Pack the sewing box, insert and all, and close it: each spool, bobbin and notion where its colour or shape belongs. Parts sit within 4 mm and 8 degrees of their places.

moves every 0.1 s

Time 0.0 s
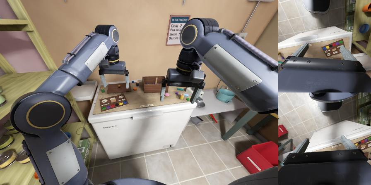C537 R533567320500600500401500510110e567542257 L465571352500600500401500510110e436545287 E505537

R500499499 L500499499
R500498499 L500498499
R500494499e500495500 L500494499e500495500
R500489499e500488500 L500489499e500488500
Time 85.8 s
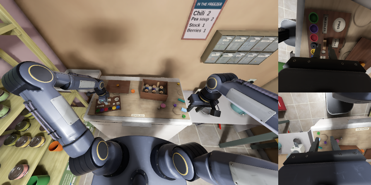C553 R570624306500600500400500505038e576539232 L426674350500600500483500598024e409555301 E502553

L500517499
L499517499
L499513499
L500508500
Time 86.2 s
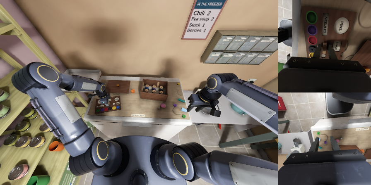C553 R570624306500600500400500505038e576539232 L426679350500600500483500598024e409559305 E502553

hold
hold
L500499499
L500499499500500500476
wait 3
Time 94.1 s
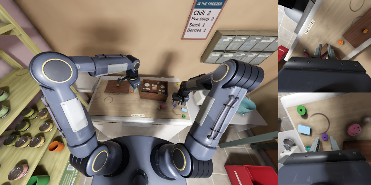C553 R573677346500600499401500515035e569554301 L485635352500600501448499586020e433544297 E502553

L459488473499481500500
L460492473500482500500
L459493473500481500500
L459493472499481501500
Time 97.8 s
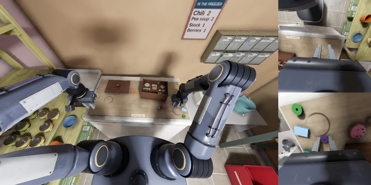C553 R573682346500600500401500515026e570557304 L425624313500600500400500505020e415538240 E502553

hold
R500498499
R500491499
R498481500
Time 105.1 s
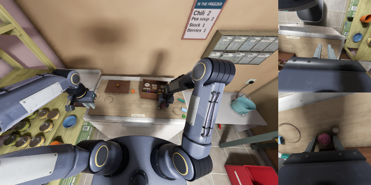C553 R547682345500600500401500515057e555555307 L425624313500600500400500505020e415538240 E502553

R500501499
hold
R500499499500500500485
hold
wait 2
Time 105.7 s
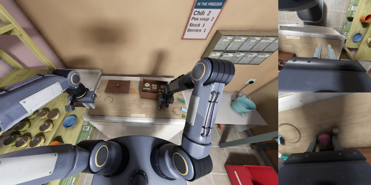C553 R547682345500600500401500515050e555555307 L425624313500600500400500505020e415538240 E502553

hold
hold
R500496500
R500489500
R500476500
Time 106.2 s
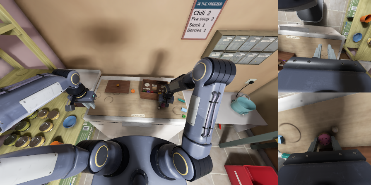C553 R547680346500600500401500515044e555554306 L425624313500600500400500505020e415538240 E502553

R499462501
R496452505500499500500
R492449511
R486455519500498500500
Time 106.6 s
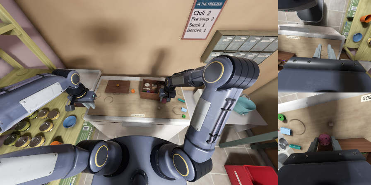C553 R545662348500600500401500514044e556546296 L425624313500600500400500505020e415538240 E502553

R479466530500497500500
R474481538499496500500
R471492543500496500500
R470499544500496500500
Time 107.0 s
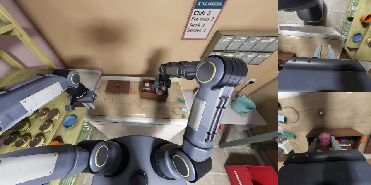C553 R535653363500600500400500509044e551549301 L425624313500600500400500505020e415538240 E502553

R470500543500496500500
R470501544500496500500
R471501545501496500500
R473501541501496501500
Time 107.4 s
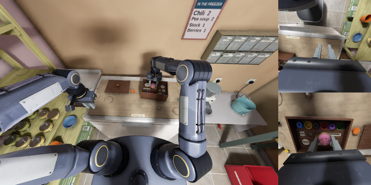C553 R523653382501600499400501504044e542562314 L425624312500600500400500505020e415538239 E502553

R475501537501496501500
R482502528501497500500
R488504518
R495503508
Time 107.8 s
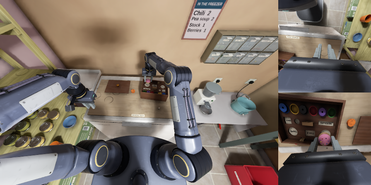C553 R515655394500600499400500499044e536574321 L425624312500600500400500505020e415538239 E502553

hold
R500499500
hold
hold
R501506499
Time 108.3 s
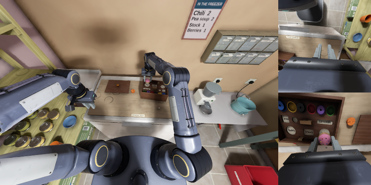C553 R514655395500600500400500499044e535575322 L425624312500600500400500505020e415538239 E502553

R501513499
R501520499
R501521499
R501518499
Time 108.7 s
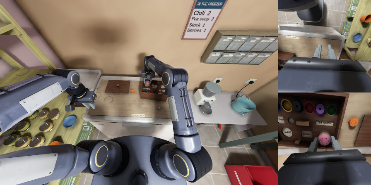C553 R514662395500600500400500499044e535578324 L425624312500600500400500505020e415538239 E502553

R501512499
R501507499
R501506499
hold
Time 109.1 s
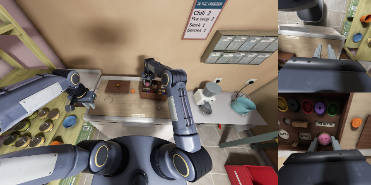C553 R514666395500600500400500499044e535580325 L425624312500600500400500505020e415538239 E502553

hold
hold
R500500499500500500509
hold
hold
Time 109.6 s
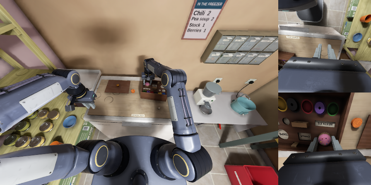C553 R514667395500600500400500499053e535580325 L425624312500600500400500505020e415538239 E502553

hold
R501499499
hold
R501495499
R501488499
R503477498500499500500
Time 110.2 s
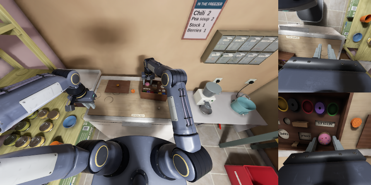C553 R514666395500600500400500499053e535579324 L425624312500600500400500505020e415538239 E502553

R506468496500497500500
R517471491500493500473
R532483484500488500500
R544494479500484500500
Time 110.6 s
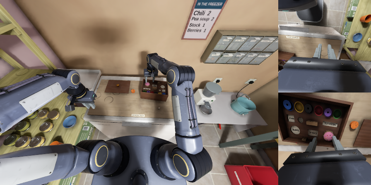C553 R521655392500600500401500490053e540571320 L425624312501600500400501505020e415538239 E502553

R550499477500482500500
R549501476500482500500
R549501476500481500500
R549501476500481500500
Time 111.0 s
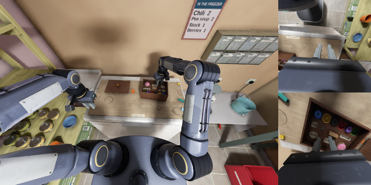C553 R541655382500600500407500464026e554562313 L425624312501600500400501505020e415538239 E502553

R550501477500482500500
R549502477500482500500
R548504477500482500500
R549510476500481500500
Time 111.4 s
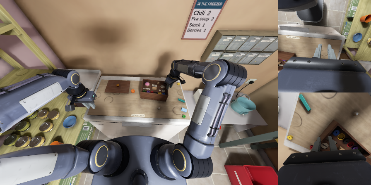C553 R561656373500600501419500441026e567557306 L425624312500600500400501505020e415538240 E502553

R546518477499482500500
R543526479499483500500
R541530481500485499500
R536530482500486500500
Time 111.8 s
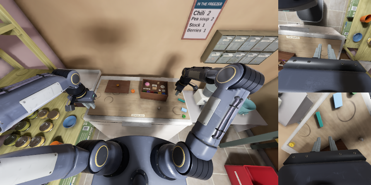C553 R577665365500600500434500425026e578559302 L425624313500600500400500505020e415538240 E502553

R532527484500487500500
R526522487500490500500
R517514492501494499500
R509508495500497499500
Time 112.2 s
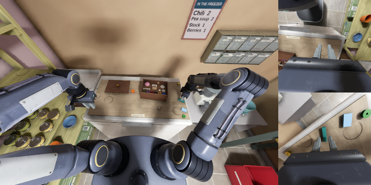C553 R589675360500600500447500415026e585564302 L425624313500600500400500505020e415538240 E502553

R503502497500499500500
hold
hold
hold
hold
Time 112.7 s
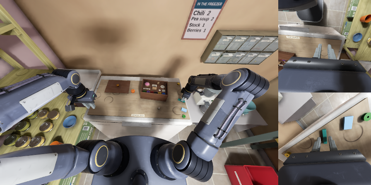C553 R591676359500600500449500414026e585564302 L425624313500600500400500505020e415538240 E502553

R499503499
R499507499
R499510499
R500510499
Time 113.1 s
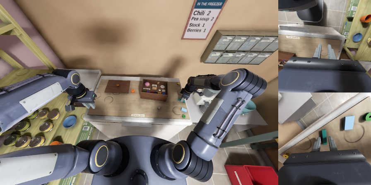C553 R590679359500600500449500414026e585565303 L425624313500600500400500505020e415538240 E502553

R500508499
R500505499
R500502499
hold
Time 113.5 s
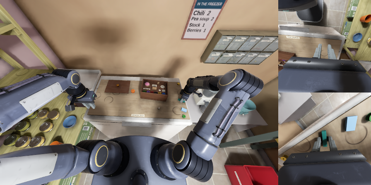C553 R590682359500600500449500414026e586567304 L425624313500600500400500505020e415538240 E502553

hold
R500499499500500500484
hold
hold
hold
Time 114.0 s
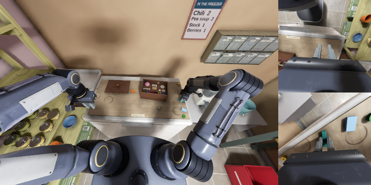C553 R591682359500600500449500414014e586567304 L425624313500600500400500505020e415538240 E502553

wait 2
R499495499
R497488500
R490479502500498500500
R478469505500497500500
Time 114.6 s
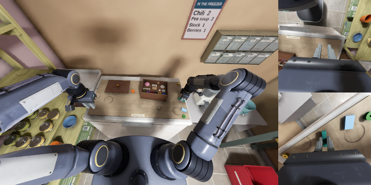C553 R589678359500600500449500414014e585564303 L425624313500600500400500505020e415538240 E502553

R468463508500496500500
R463460510500495500500
R461462511500494500500
R459465512500494500500
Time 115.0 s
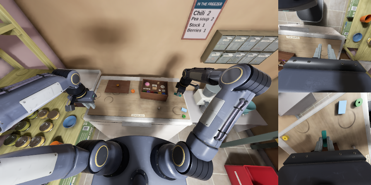C553 R575662363500600500456500410014e578557300 L425624313500600500400500505020e415538240 E502553

R455472513500494500500
R452482514500494500500
R450491514500493500500
R447496515500493500500
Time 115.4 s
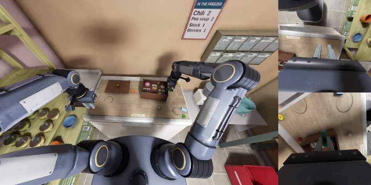C553 R555654370500600500464500407014e570556303 L425624313500600500400500505020e415538240 E502553

R448499514500493500500
R447501514500493500500
R447501515501493501500
R448501515501492501500
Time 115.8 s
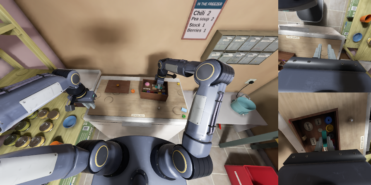C553 R534654376500600500473500404014e559560311 L425624312500600500400500505020e415538240 E502553

R450500514501493500500
R455500512500494500500
R465500509500495500500
R478501506
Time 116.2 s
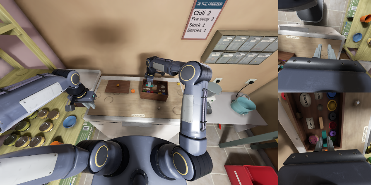C553 R516655381500600500482500402014e549566317 L425624312500600500400500505020e415538239 E502553

R489501503
hold
R500500499500499501500
hold
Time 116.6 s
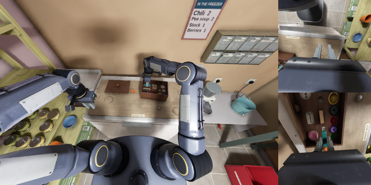C553 R512655382500600500484500401014e547567318 L425624312500600500400500505020e415538239 E502553

R501499499500500500500
R501502499
R501509499
R501517499
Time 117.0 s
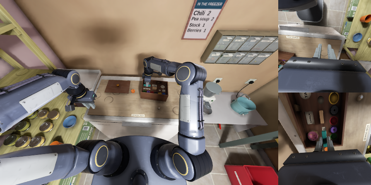C553 R513657383500600500484500401014e547568319 L425624312500600500400500505020e415538239 E502553

R501522499
R501520499
R500514499
R500509499
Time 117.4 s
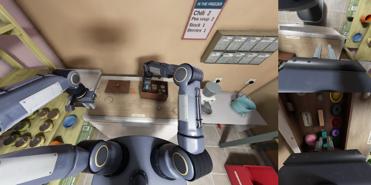C553 R513665382500600500484500401014e546571321 L425624312500600500400500505020e415538239 E502553

R500506499
R501504499
hold
R501504499
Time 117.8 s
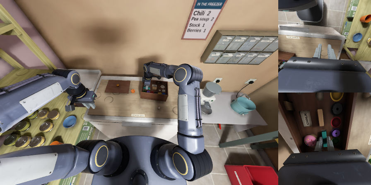C553 R512666383499600500484500401014e546572321 L425624313500600500400500505020e415538240 E502553

hold
hold
R501501499500500500500
R500498499
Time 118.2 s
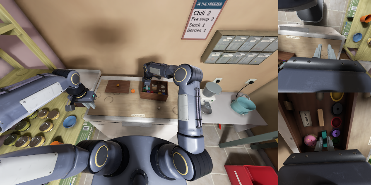C553 R512666383499600500484500401014e546572321 L425624313500600500400500505020e415538240 E502553

hold
R501498498
R501500498
R501501499
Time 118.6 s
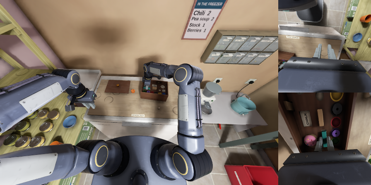C553 R513666382499600500484500401014e546572321 L425624312500600500400500505020e415538239 E502553

R501503499
R501504499
hold
R501504499
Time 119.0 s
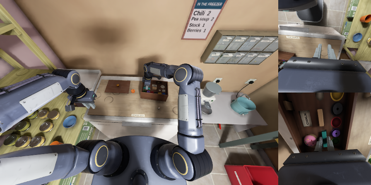C553 R512666383498600500484500401014e547572321 L425624313500600500400500505020e415538240 E502553

hold
hold
R500501499
R500498499500500500500
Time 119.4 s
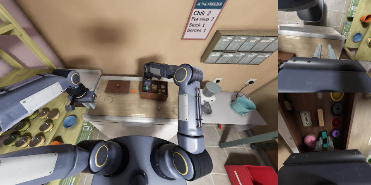C553 R512666383498600500484500401014e547572321 L425624313500600500400500505020e415538240 E502553

hold
R501498499
R501500498
R501502499
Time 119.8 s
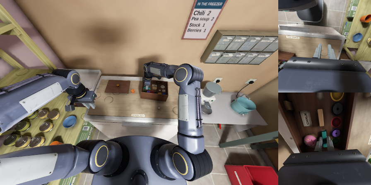C553 R512666383498600500484500401014e547572321 L425624312500600500400500505020e415538239 E502553

R501503499
R501504499
hold
hold
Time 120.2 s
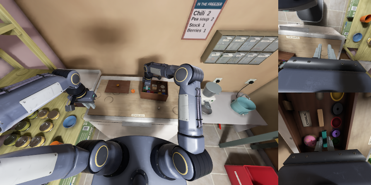C553 R512666383497600500484500401014e547572321 L425624313500600500400500505020e415538240 E502553

R500499499
R500495499500500500500
R500493500
R500493499 L501499498
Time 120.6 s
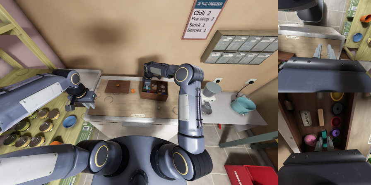C553 R512665383498600500484500401014e547571320 L425624312500600500400500505020e415538239 E502553

hold
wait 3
R501499499
hold
R502499498
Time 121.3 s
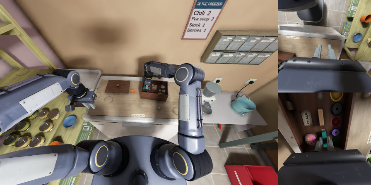C553 R512664383497600500484500401014e547571320 L425624312500600500400500505020e415538239 E502553

hold
hold
hold
R501499499500500498500
R501500499500500496500
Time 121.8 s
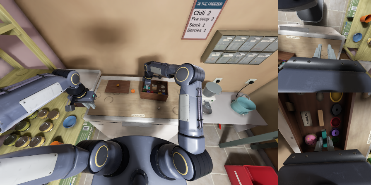C553 R513664382498600500484500401014e547571320 L425624312500600500400500505020e415538239 E502553

R500503499500500496500
R500506500
R501506500500500499500
R501505499
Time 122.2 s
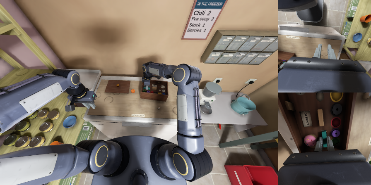C553 R513666383502600500484500401014e545572321 L425624312500600500400500505020e415538239 E502553

R501504499
hold
hold
hold
